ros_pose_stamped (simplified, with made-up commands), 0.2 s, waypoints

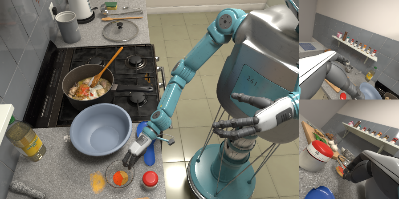R 612 -176 41, 57 6 -82, 81 9 57, 0, tips 15 38 125, 21 52 126, 4 53 125. L 436 39 476, 26 -86 -44, -96 -29 -2, 96, tips 15 12 123, 21 -106 124, 4 -106 125. Camera 802 185 941, -40 -49 -77, -77 64 -1
right_pose: {position: {x: 0.6117, y: -0.1761, z: 0.0405}, orientation: {x: 0.637, y: 0.710, z: 0.224, w: 0.202}}
right_gripper: {position: 0.0000}
right_thumb: {thumb_x: 0.0153, thumb_y: 0.0381, thumb_z: 0.1249}
right_index: {index_x: 0.0214, index_y: 0.0522, index_z: 0.1258}
right_middle: {middle_x: 0.0041, middle_y: 0.0534, middle_z: 0.1255}
left_pose: {position: {x: 0.4355, y: 0.0394, z: 0.4760}, orientation: {x: 0.678, y: -0.510, z: 0.429, w: 0.311}}
left_gripper: {position: 0.0960}
left_thumb: {thumb_x: 0.0151, thumb_y: 0.0119, thumb_z: 0.1231}
left_index: {index_x: 0.0212, index_y: -0.1056, index_z: 0.1243}
left_middle: {middle_x: 0.0041, middle_y: -0.1061, middle_z: 0.1253}

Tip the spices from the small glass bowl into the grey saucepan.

right_pose: {position: {x: 0.6118, y: -0.1761, z: 0.0408}, orientation: {x: 0.637, y: 0.710, z: 0.224, w: 0.202}}
right_gripper: {position: 0.0001}
right_thumb: {thumb_x: 0.0193, thumb_y: 0.0702, thumb_z: 0.1078}
right_index: {index_x: 0.0194, index_y: 0.0333, index_z: 0.1148}
right_middle: {middle_x: 0.0051, middle_y: 0.0439, middle_z: 0.1195}
